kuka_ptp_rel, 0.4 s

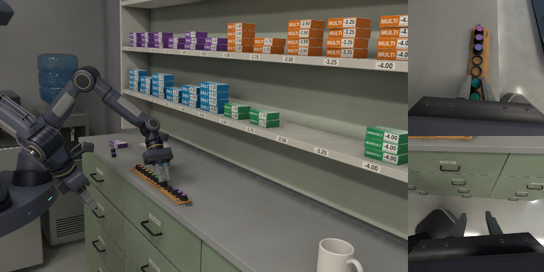R joints 13 16 -4 101 13 46 103, 489 -276 95, 32 38 -87, 76 -65 0, 42. L joints -23 46 -37 86 55 43 89, 618 130 38, 38 -45 -81, -76 -65 0, 20. Torso joints 521. Camera 941 -1275 548, -12 97 -23, 99 13 4

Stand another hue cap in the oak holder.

L: PTP_REL {A1 0.22, A2 0.27, A3 0.27, A4 0.08, A5 0.30, A6 -0.32, A7 -0.38}
L: GRIP(40.6)
